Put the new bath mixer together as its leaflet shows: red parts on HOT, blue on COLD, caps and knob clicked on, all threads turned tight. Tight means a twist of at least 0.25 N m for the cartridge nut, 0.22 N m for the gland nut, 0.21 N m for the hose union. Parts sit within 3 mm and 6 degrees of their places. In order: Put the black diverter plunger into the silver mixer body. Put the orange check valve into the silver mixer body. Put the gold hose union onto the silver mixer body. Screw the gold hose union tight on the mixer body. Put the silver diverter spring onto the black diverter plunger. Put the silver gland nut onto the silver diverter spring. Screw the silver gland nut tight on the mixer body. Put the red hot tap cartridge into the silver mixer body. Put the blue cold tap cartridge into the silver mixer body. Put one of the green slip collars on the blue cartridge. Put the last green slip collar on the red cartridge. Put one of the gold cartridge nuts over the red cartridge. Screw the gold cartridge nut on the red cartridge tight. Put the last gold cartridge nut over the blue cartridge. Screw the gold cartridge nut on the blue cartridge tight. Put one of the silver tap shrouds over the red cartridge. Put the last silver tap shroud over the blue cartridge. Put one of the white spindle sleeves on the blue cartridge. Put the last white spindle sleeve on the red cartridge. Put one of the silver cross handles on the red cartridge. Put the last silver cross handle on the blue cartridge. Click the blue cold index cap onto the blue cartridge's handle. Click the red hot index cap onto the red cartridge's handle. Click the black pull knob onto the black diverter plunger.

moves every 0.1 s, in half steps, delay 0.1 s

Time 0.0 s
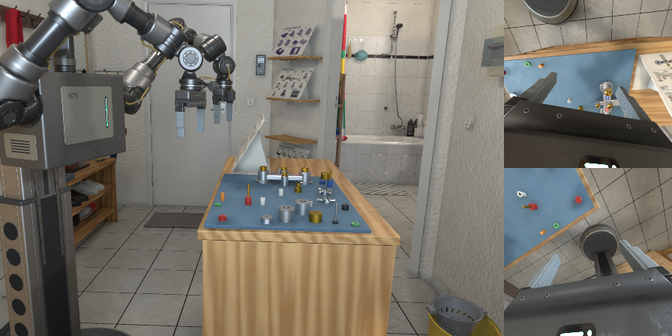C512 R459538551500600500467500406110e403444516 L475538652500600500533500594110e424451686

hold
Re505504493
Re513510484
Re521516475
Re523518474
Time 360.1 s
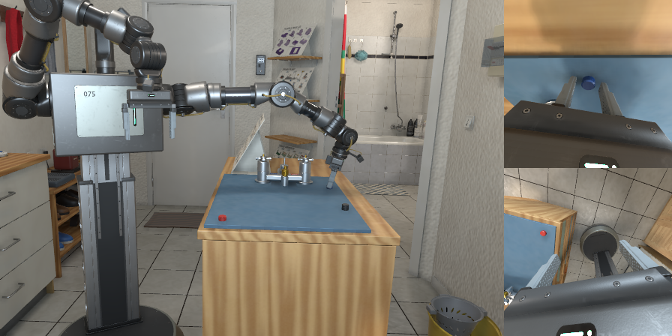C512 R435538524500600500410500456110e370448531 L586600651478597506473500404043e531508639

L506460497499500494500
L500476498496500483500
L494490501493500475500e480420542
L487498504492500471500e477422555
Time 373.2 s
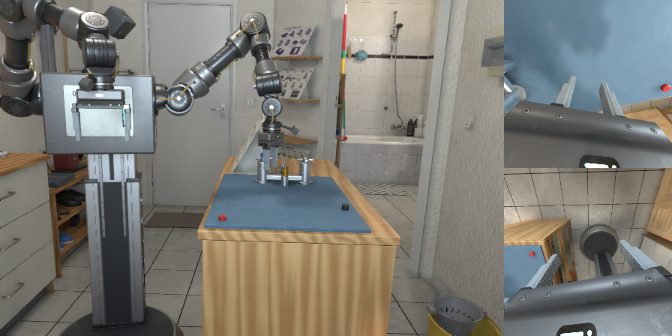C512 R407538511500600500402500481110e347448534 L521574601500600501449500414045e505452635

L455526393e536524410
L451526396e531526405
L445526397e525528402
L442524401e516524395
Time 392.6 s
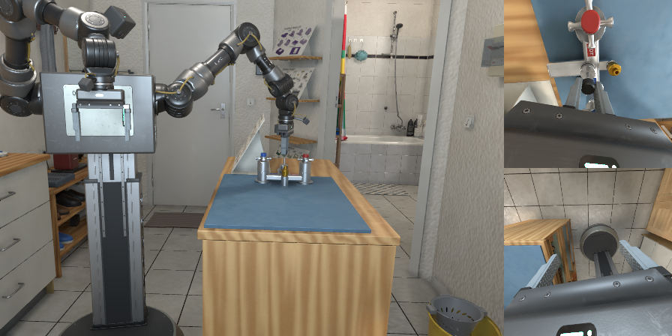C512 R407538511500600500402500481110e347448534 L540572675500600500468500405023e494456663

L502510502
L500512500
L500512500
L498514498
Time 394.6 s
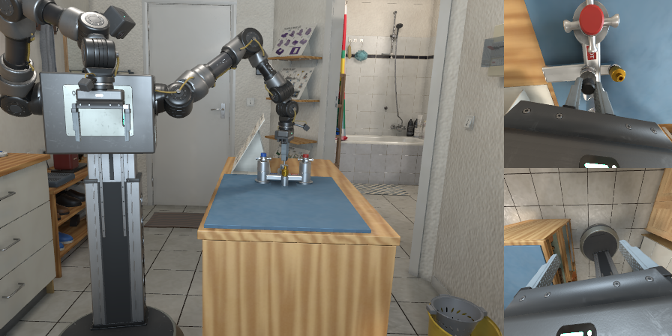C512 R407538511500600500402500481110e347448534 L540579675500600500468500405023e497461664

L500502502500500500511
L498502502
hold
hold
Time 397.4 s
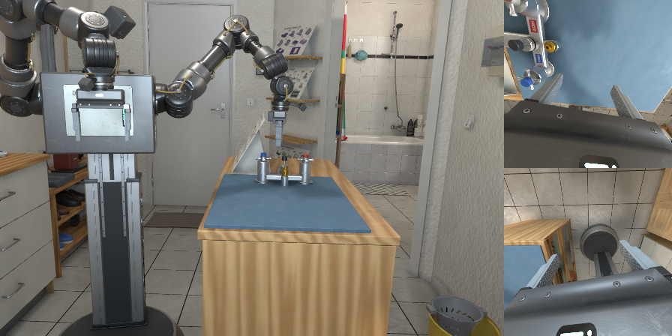C512 R407538511500600500402500481110e347448534 L530556631500600500488500401090e488451663

hold
hold
hold
hold
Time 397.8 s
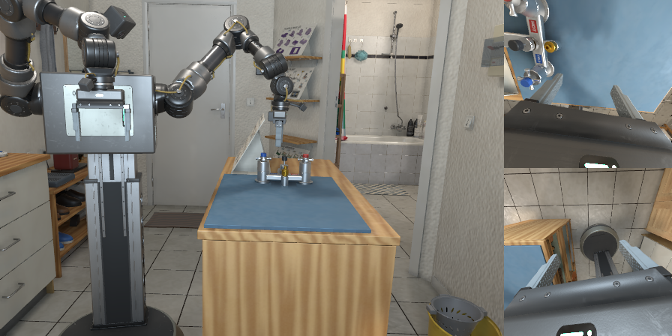C512 R407538511500600500402500481110e347448534 L530556631500600500488500401090e488451663

hold
hold
hold
hold
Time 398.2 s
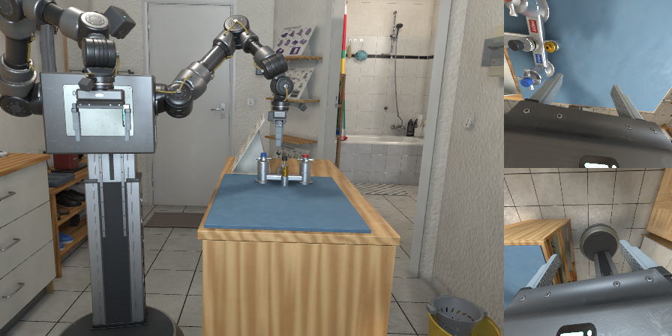C512 R407538511500600500402500481110e347448534 L530556631500600500488500401090e488451663

done
